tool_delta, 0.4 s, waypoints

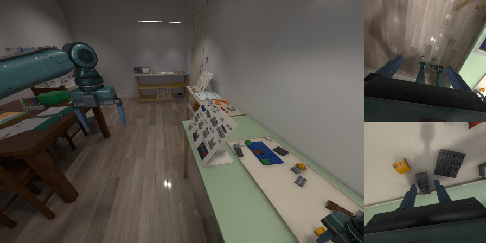R 444 517 112, 0 100 0, 12 0 -99, 46. L -274 222 371, 0 100 0, 98 0 19, 110. Base. Camera 567, 0 51 86, 100 0 0

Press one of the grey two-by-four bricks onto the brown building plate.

R493493517501500504500 B500500500
